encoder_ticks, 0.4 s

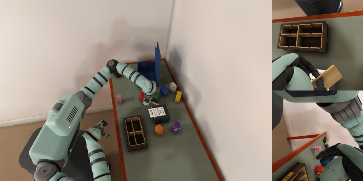R joints 109 42 -56 135 101 -70 15, 321 82 985, 45 25 -86, -49 87 0, 70, tips 13 -1 105, 18 81 106, 3 81 105. L joints 124 85 -102 96 139 -101 -45, 542 376 939, 23 61 -76, 24 72 65, 0, tips 16 -31 90, 16 -44 92, 6 -38 53. Torso joints 127. Base. Camera 579 -418 1956, -11 65 -75, 99 16 0
3293,2527,1410,3586,3196,1250,2217,70,13,-1,105,18,81,106,3,81,105,3457,3012,882,3141,3625,898,1535,0,16,-31,90,16,-44,92,6,-38,53,127,0,0,2048

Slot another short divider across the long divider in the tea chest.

3292,2527,1410,3586,3196,1251,2217,70,13,-2,105,18,80,106,3,81,105,3447,2990,896,3185,3633,841,1438,0,17,-39,86,17,-37,88,6,-38,52,127,0,0,2048
